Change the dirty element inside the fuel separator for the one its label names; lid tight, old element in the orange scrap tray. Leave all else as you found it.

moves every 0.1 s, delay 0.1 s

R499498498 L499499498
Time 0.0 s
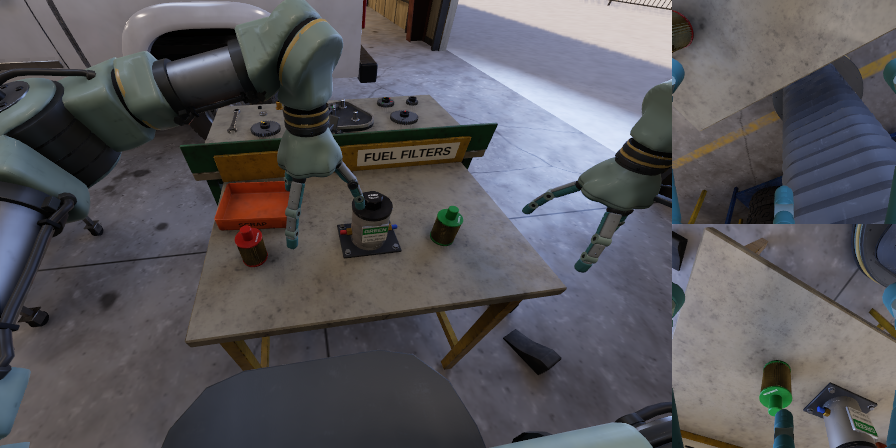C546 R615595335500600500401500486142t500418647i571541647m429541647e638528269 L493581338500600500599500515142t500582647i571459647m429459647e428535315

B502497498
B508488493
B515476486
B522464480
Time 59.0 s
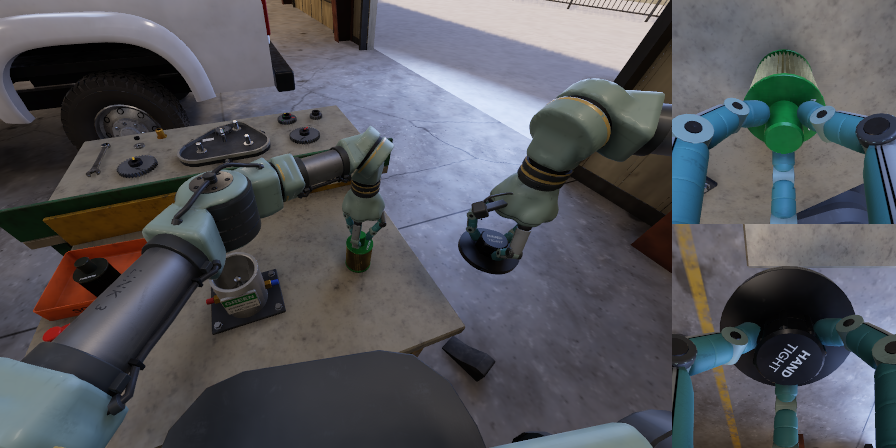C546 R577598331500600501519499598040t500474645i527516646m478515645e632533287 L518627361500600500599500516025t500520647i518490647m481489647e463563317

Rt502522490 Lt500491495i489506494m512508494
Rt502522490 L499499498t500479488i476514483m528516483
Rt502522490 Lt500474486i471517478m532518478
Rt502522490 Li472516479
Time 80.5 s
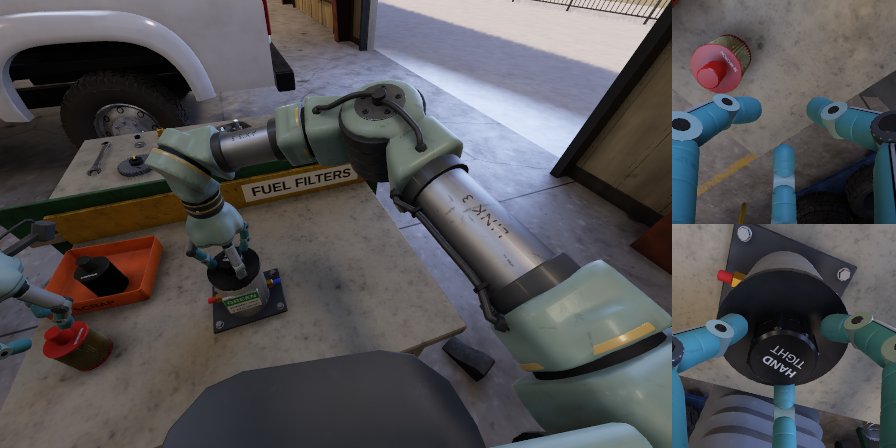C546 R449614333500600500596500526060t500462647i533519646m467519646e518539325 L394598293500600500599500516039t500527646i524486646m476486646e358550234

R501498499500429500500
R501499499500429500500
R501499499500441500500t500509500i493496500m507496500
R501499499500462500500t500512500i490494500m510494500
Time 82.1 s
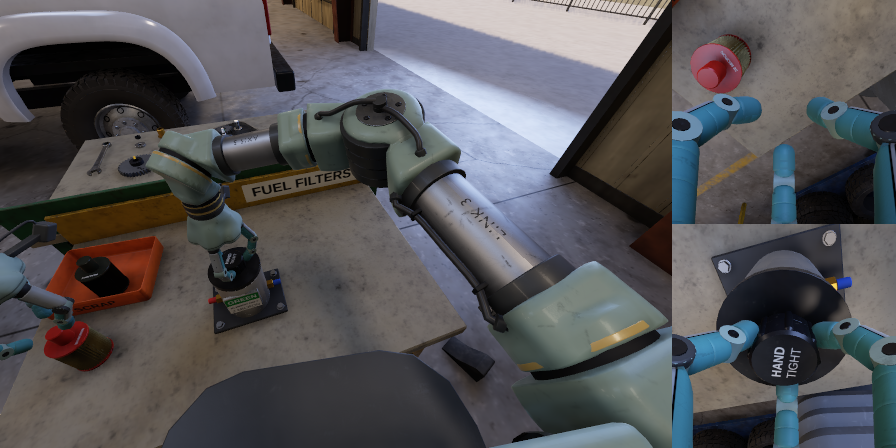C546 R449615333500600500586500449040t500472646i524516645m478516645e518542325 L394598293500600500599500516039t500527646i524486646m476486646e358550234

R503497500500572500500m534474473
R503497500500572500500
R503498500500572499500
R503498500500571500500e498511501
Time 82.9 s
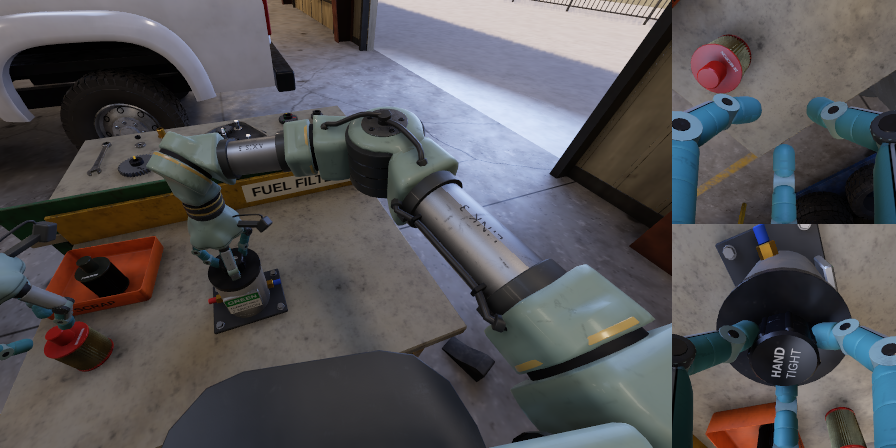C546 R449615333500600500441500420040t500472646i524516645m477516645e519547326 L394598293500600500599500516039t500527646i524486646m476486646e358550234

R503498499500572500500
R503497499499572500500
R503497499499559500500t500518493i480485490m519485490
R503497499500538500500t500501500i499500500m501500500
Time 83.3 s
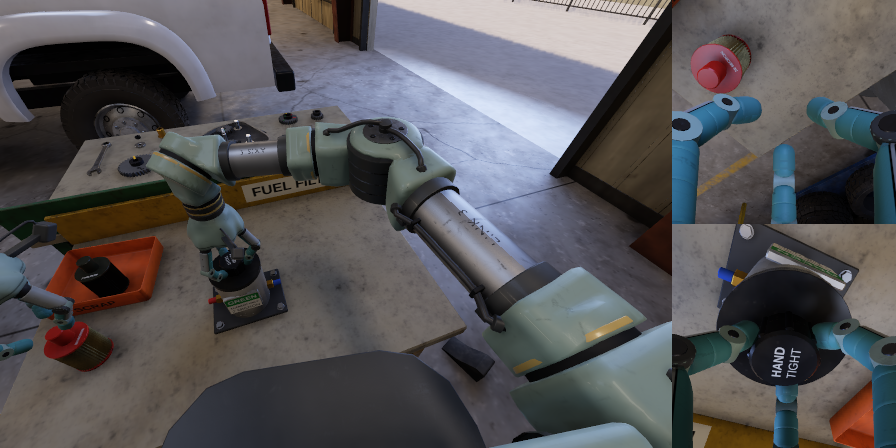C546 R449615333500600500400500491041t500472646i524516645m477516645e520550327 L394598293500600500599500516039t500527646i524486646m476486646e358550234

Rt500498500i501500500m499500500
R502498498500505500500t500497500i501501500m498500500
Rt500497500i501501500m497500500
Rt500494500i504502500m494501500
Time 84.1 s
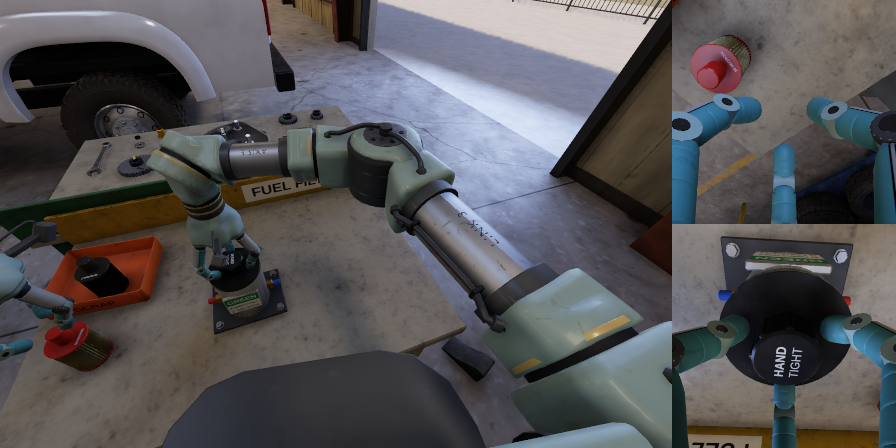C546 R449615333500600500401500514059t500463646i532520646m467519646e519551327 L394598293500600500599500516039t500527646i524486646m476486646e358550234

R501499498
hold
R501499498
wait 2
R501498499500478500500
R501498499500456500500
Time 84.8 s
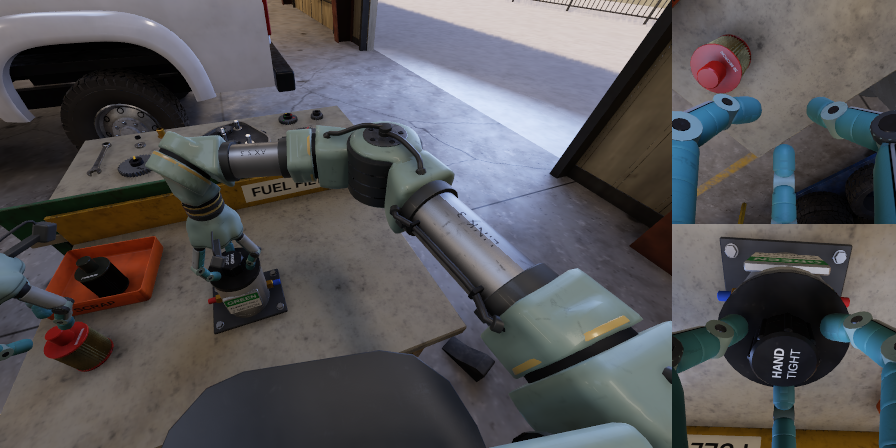C546 R449615333500600500401500513060t500463646i533519646m467519646e519551327 L394598293500600500599500516039t500527646i524486646m476486646e358550234

R501498499500437500500
R501498499500433500500
R502499499500432500500
R501498499500433501500e498496499
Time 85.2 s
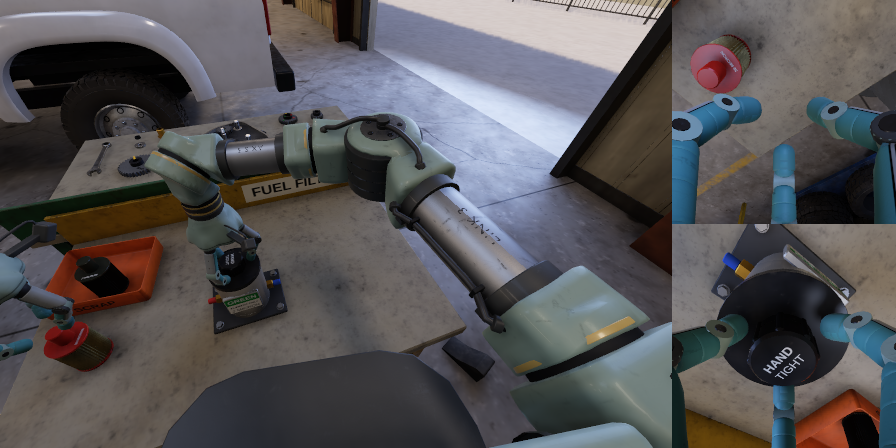C546 R449615333500600500415500447060t500463646i533519646m467519646e519548326 L394598293500600500599500516039t500527646i524486646m476486646e358550234

R502499499500433501500
R501498499500433500500
R502499499500432500500
R501498498500432500500
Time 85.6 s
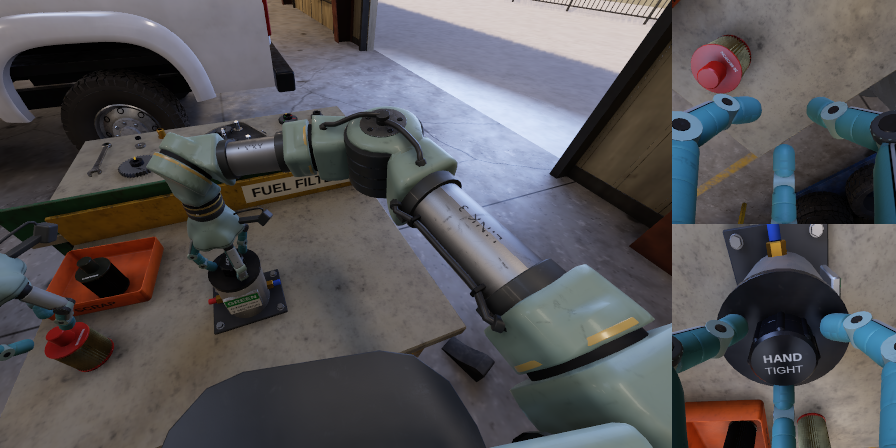C546 R449615333500600500477500403060t500463646i533519646m467519646e519547326 L394599293500600500599500516039t500527646i524486646m476486646e358551234

R501498499500432500500
R501498499500432500500
R502499499500432500500
R502499499500432501500
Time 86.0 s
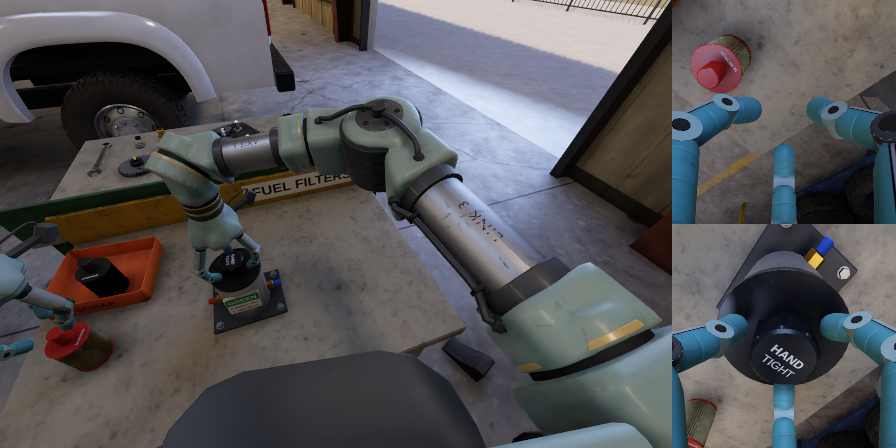C546 R449615333501600500554499416060t500463646i533519646m467519646e518543325 L394599293500600500599500516039t500527646i524486646m476486646e358551234

R502499499500433501500
R502499499500433501500
R501498499500433500500
R501498498500432500500
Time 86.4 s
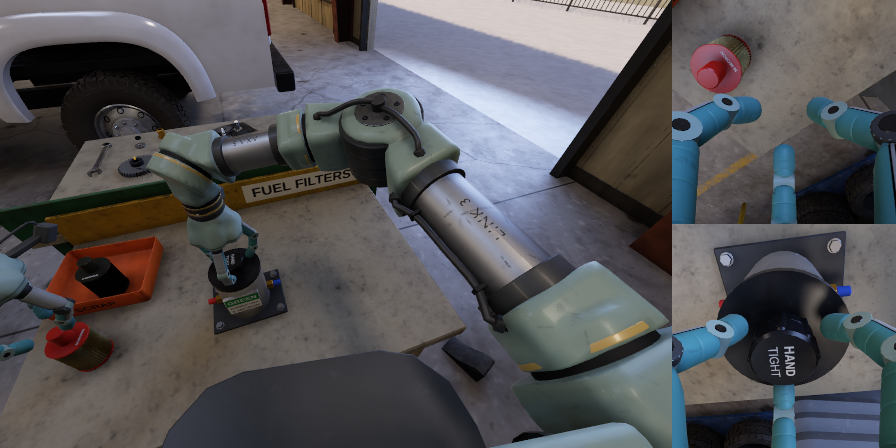C546 R449615333500600500598500479060t500463646i533519646m467519646e518541325 L394599293500600500599500516039t500527646i524486646m476486646e358551234

R501498499500432500500
R501499499500432500500
R502499499500432500500
R501499499500432501500
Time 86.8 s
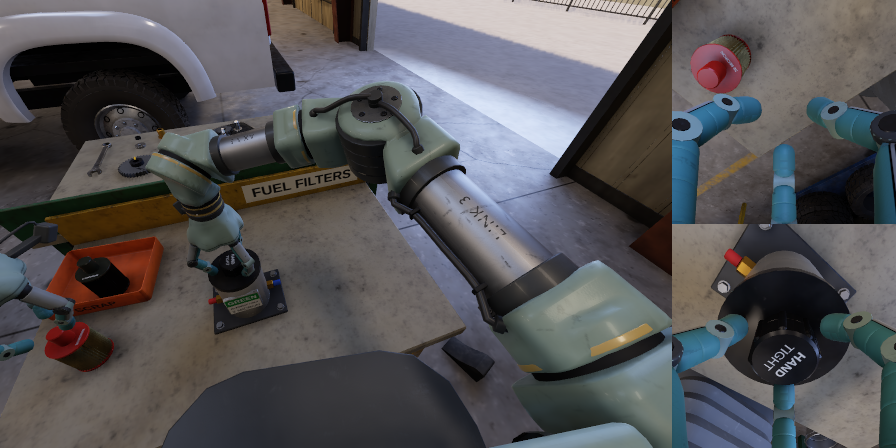C546 R449615333501600500583500556060t500463646i533519646m467519646e517539324 L394599293500600500599500516039t500527646i524486646m476486646e358551234

R502498499500432501500
R502498499500433501500
R502498499500433500500
R501499499500436500500t500504500i497498500m503499500
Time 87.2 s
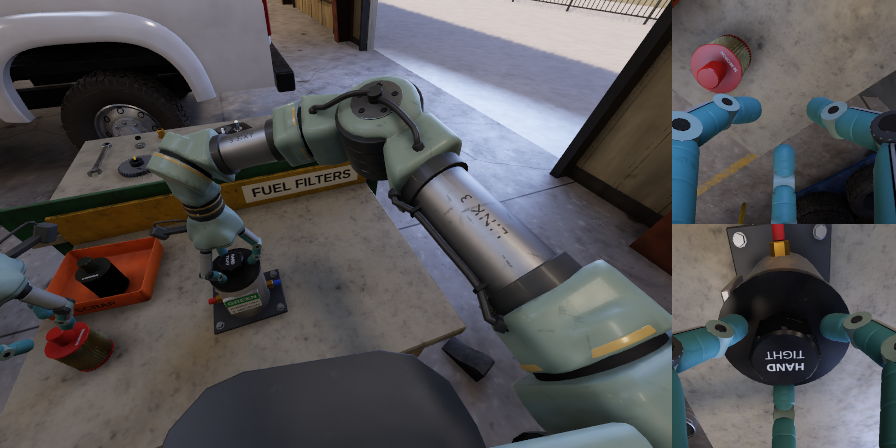C546 R449615333500600500519500598060t500463646i533519646m467519646e517538324 L394599293500600500599500516039t500527646i524486646m476486646e358551234

R501499499500454500500t500511500i490494500m509495500
R501499499500475500500t500511500i490494500m509495500
Rt500510500i490495500m509494500
R502499499500501500500t500506498i493496497m507496498
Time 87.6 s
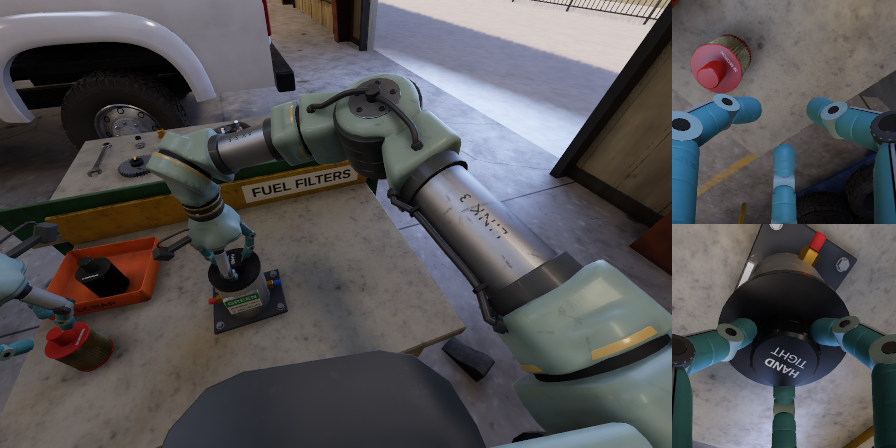C546 R449615333500600500469500595045t500469647i526515647m473516647e517537324 L394599293500600500599500516039t500527646i524486646m476486646e358551234

R502499499500521500500t500520491i477486487m524487488e499508501
R502500500500543500500t500532482i464478473m537479474
R502499500500559500500t500535480i460478470m539476471
R502498500501565500500t500533481
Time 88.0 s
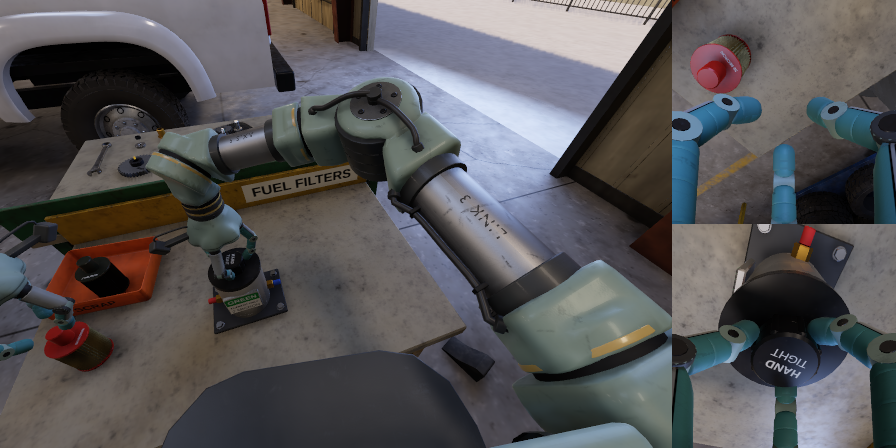C546 R449615333500600499496501600042t500472646i526512646m475516645e517538324 L394598293500600500599500516039t500527646i524486646m476486646e358550234

R502498500501566500500m537475472
R502498500501567500500i459481471
R502498499500567500500
R502498499500567500500
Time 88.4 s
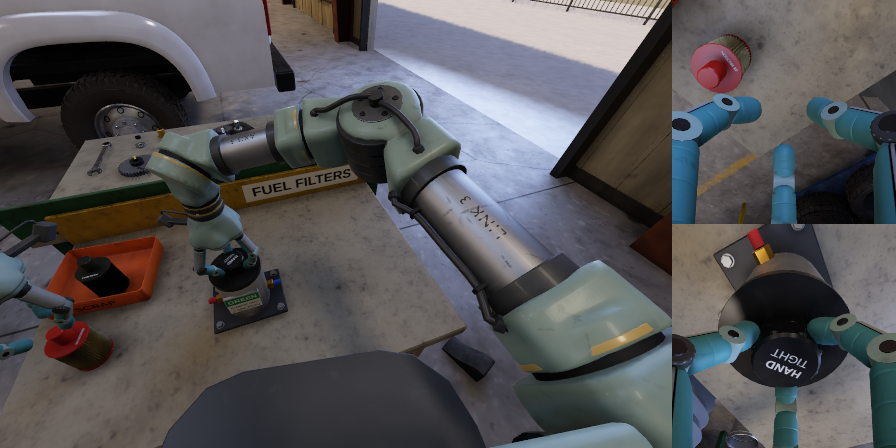C546 R449615333500600500567500574041t500472646i526512646m475516645e517539324 L394598293500600500599500516039t500527646i524486646m476486646e358550234

R503498499500567500500
R503498499500567500500
R503498498500567500500
R503498498500567500500
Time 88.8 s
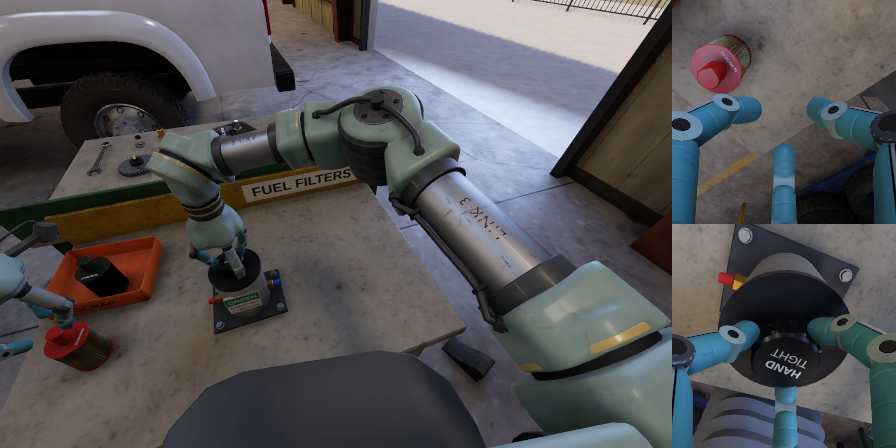C546 R449615333500600500600500506041t500472646i526512646m475516645e518540325 L394598293500600500599500516039t500527646i524486646m476486646e358550234

R503498498500567500500i459482471m537474472
R503498498500567500500
R503498497500567500500
R502498497500566500500
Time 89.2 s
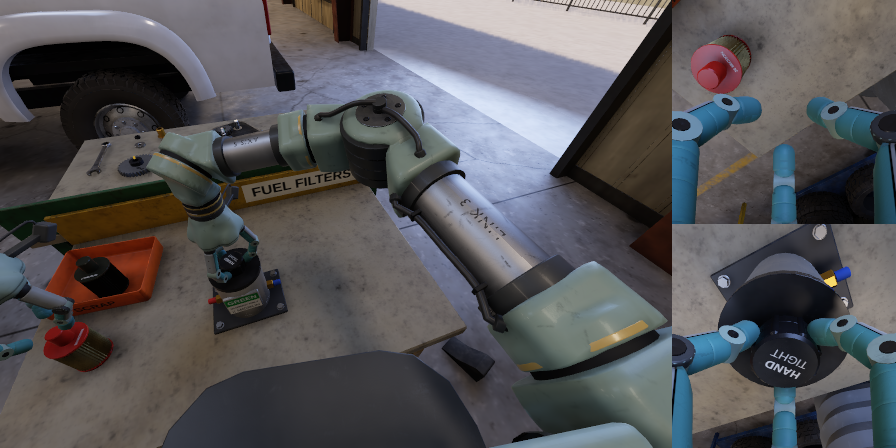C546 R449615333500600500575500433041t500472646i525513646m475515645e518542325 L394598293500600500599500516039t500527646i524486646m476486646e358550234

R502498497500566500500
R501498497499566500500e497511500
R501498497499567500500
R501498497500567500500
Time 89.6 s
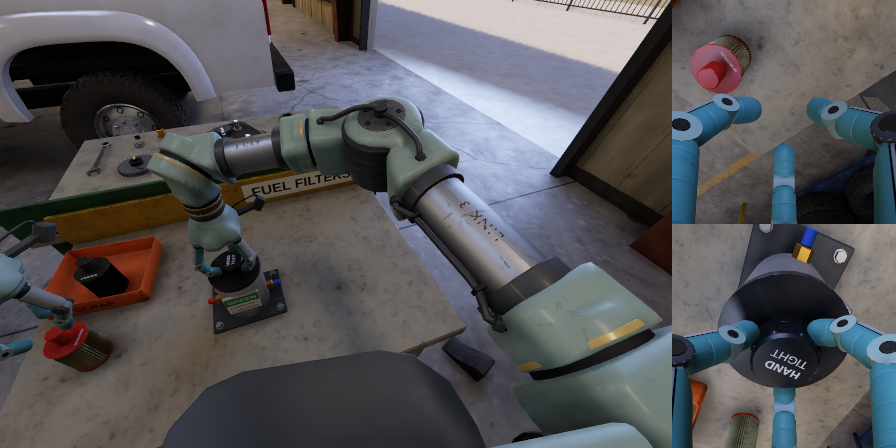C546 R449615333500600500507500400041t500472646i525513646m475515645e518544325 L394598293500600500599500516039t500527646i524486646m476486646e358550234

R501498497500567500500
R500498497500566500500
R500498497500560500500
R500498498500554500500i459482472m537474472
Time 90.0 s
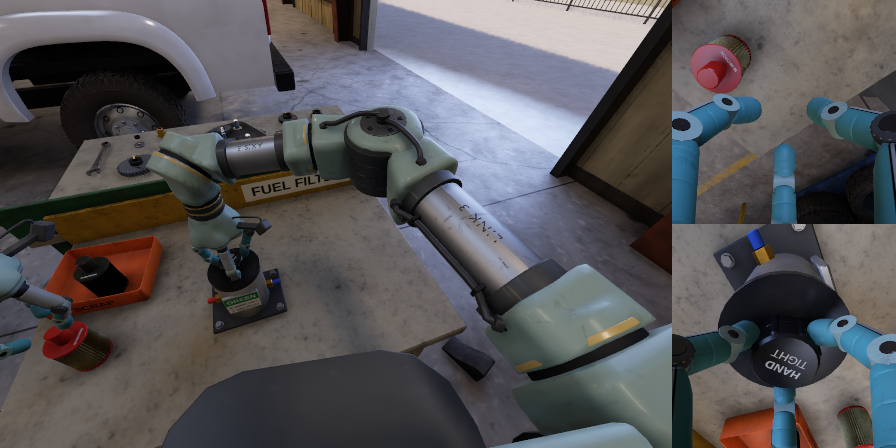C546 R449615333500600500435500424041t500472646i525513646m475515645e519546326 L394598293500600500599500516039t500527646i524486646m476486646e358550234

R500498498500550500500
R500497499500546501500t500531483i459486472
R500497499500533500500i457489472m535470471
R500497499500518500500
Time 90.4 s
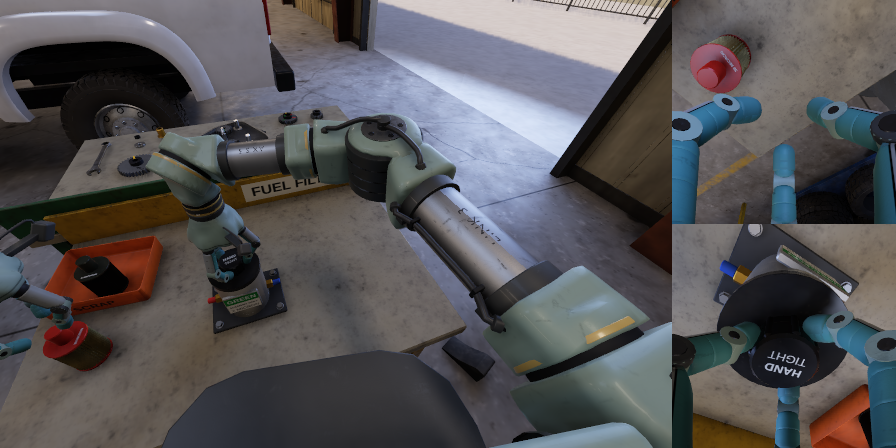C546 R449615333500600500404500472040t500473645i526509645m477518645e519549326 L394598293500600500599500516039t500527646i524486646m476486646e358550234

hold
Ri454492471m532467471
hold
R501497498500500501500t500524489i461492479m529474478
R501497498500495501500t500509497i487496496m510490496
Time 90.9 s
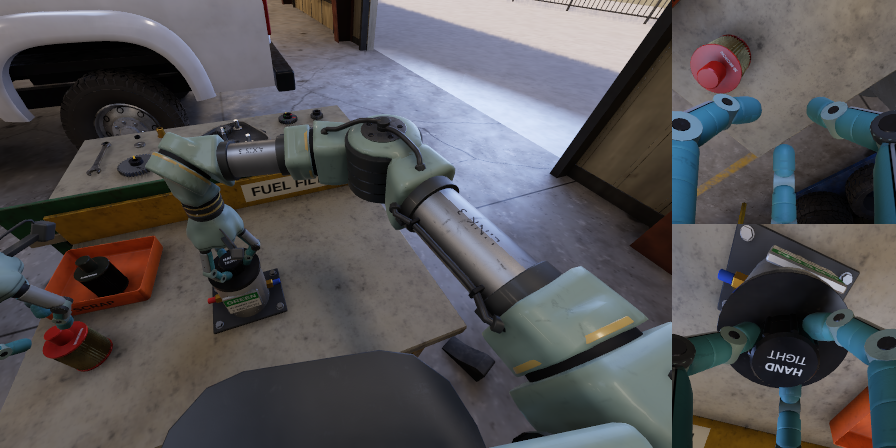C546 R449615333500600500402500480040t500473645i527508645m478519645e519549326 L394598293500600500599500516039t500527646i524486646m476486646e358550234

R501497498500489500500t500499500i501500500m500501500
R501497498500488500500t500498500i501501500m499501500
R501498498500489500500t500498500i502501500m499502500
Rt500497500i503501500m498502500
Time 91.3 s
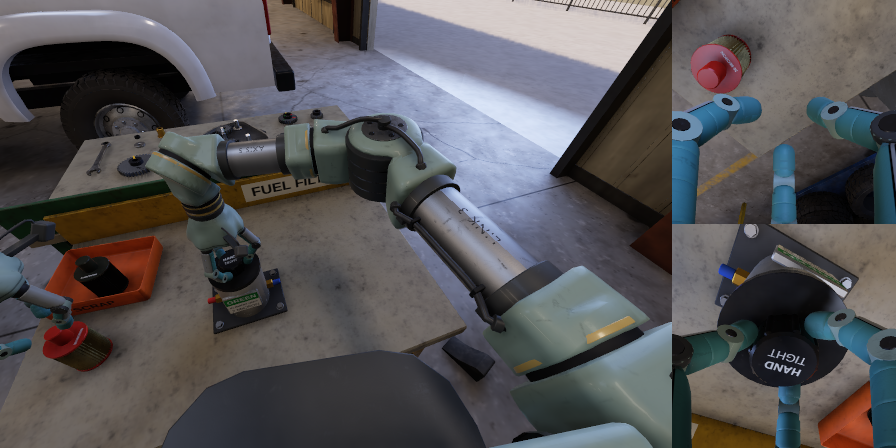C546 R449615333500600500404500470045t500470646i529509646m475520646e519548326 L394598293500600500599500516039t500527646i524486646m476486646e358550234

R501497500t500496500i504504500m496501500
R501486500t500486500i510511500m486504500e498497499
R502473500t500479501i515515501m481506501
R504458500t500479501i517515501m480508501
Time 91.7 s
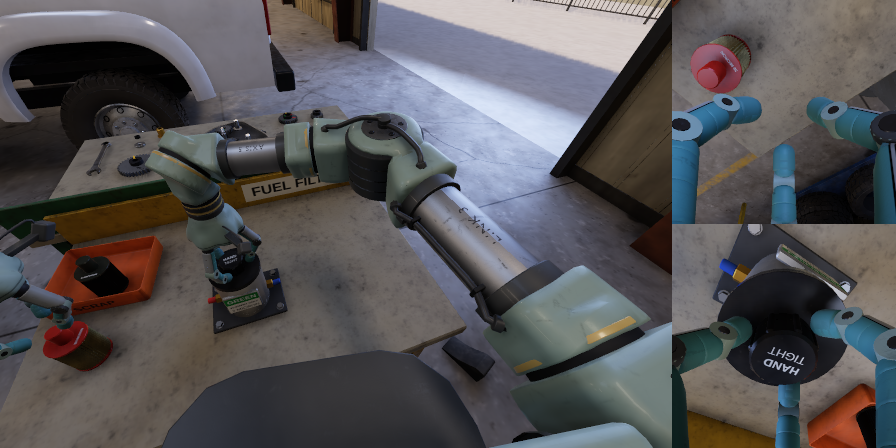C546 R449614333500600500406500465057t500463646i534513646m470522646e519548326 L394598293500600500599500516039t500527646i524486646m476486646e358550234

R510452501i512510500
R524456506
R540466512
R553479518
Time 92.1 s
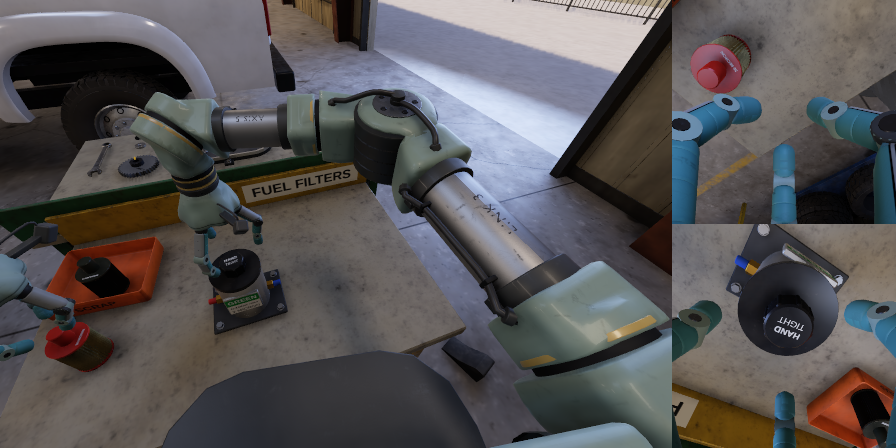C546 R451601334500600500406500465098t500443647i550528647m451529647e522540327 L394599293500600500599500516039t500527646i524486646m476486646e358551234

R560487520i500501500m499499500
R562492520
R563494520
R562494520
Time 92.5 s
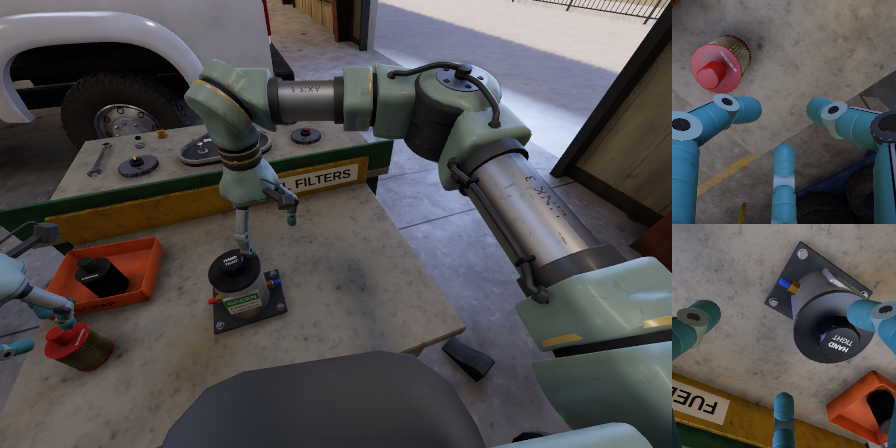C546 R470595340500600500406500465100t500442647i550529647m450529647e540536331 L394599293500600500599500516039t500527646i524486646m476486646e358551234

R560494520
R552494517
R541496513
R525497507
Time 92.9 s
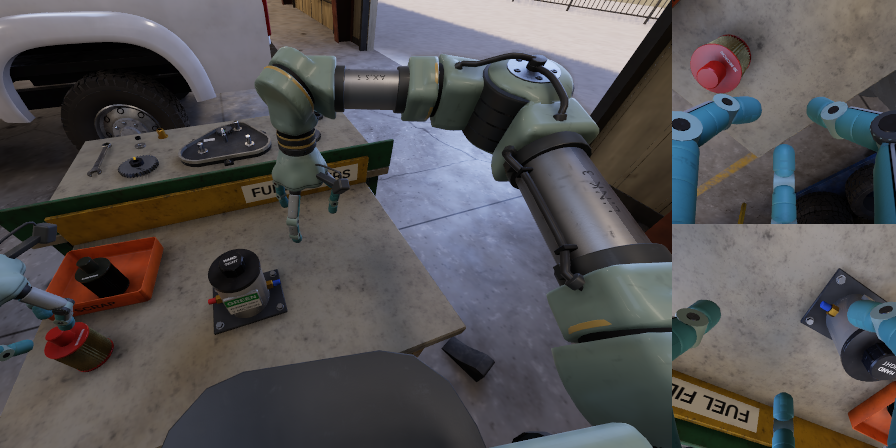C546 R489593348500600500406500465100t500442647i550529647m450529647e559534332 L394599293500600500599500516039t500527646i524486646m476486646e357551234

hold
hold
hold
hold
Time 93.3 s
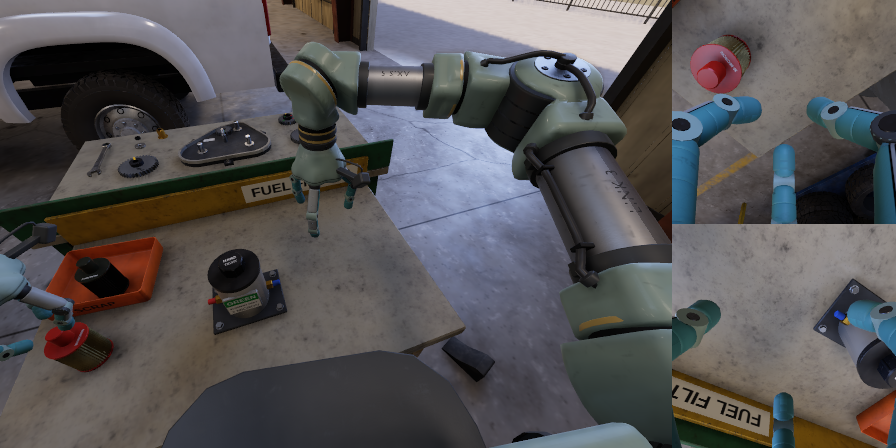C546 R495593350500600500406500465100t500442647i550529647m450529647e564534332 L394599293500600500599500516039t500527646i524486646m476486646e357551233

hold
R502499499
hold
hold
